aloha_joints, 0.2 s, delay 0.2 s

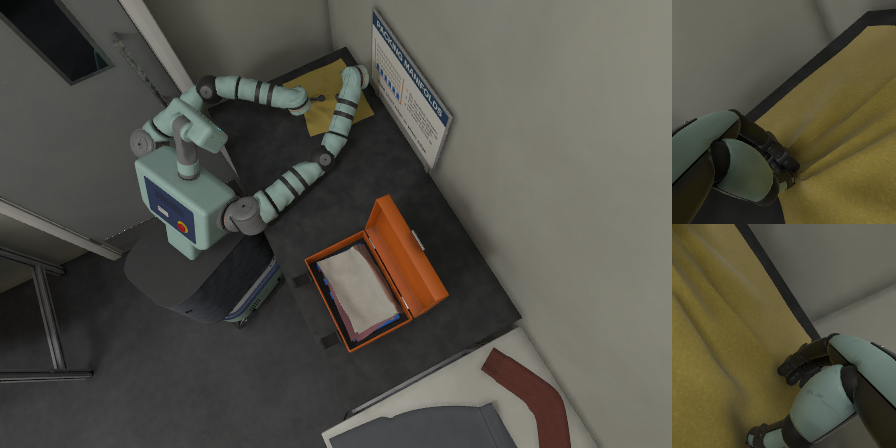R joints 108 41 -33 40 105 -94 -18, 798 -175 14, 17 -6 -98, 50 87 3, 54, tips 12 6 104, 18 73 105, 4 72 105. L joints 148 11 -110 56 -119 115 -88, 648 -76 13, 18 -5 -98, -49 -87 -5, 0, tips 8 -40 101, 17 -46 104, 3 -53 104. Torso joints 45. Base. Camera 18 -809 1319, 22 25 -94, 60 -80 -7
[2.589, 0.196, -1.913, 0.973, -2.084, 2.006, -1.539, 0.00, 0.008, -0.040, 0.101, 0.017, -0.046, 0.104, 0.003, -0.053, 0.104, 1.893, 0.715, -0.582, 0.703, 1.840, -1.635, -0.307, 0.67, 0.012, 0.006, 0.104, 0.018, 0.073, 0.105, 0.004, 0.072, 0.105, 0.045, 0.000, 0.000, 0.000]

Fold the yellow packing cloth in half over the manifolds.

[2.587, 0.194, -1.914, 0.969, -2.084, 2.006, -1.541, 0.00, 0.016, -0.058, 0.091, 0.017, -0.030, 0.096, 0.004, -0.047, 0.101, 1.885, 0.714, -0.581, 0.703, 1.837, -1.628, -0.314, 0.58, 0.013, 0.013, 0.104, 0.018, 0.068, 0.105, 0.004, 0.070, 0.104, 0.044, 0.000, 0.000, 0.000]
